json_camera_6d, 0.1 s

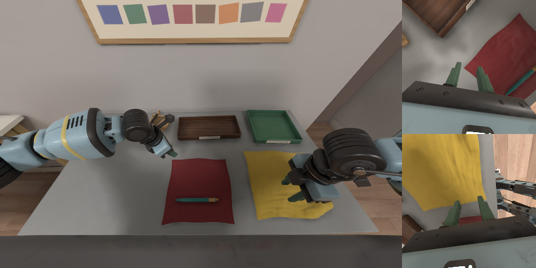R 271 172 410, -6 66 75, -1 75 -66, 40. L -121 68 554, 28 44 85, 55 65 -52, 36. Base. Head 0 49. Camera 548, 0 -66 -75
{"right": {"position": [0.271, 0.172, 0.410], "rotation": [0.998, 0.045, 0.035, -0.010, 0.747, -0.665], "gripper": 0.040}, "left": {"position": [-0.121, 0.068, 0.554], "rotation": [0.783, -0.619, 0.060, 0.554, 0.651, -0.519], "gripper": 0.036}, "base": [0.000, 0.000, 0.000], "head": [-0.001, 0.851]}

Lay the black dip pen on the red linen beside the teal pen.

{"right": {"position": [0.272, 0.172, 0.410], "rotation": [0.998, 0.045, 0.035, -0.010, 0.747, -0.665], "gripper": 0.040}, "left": {"position": [-0.155, 0.027, 0.589], "rotation": [0.696, -0.705, 0.139, 0.683, 0.589, -0.432], "gripper": 0.036}, "base": [0.000, 0.000, 0.000], "head": [0.000, 0.850]}
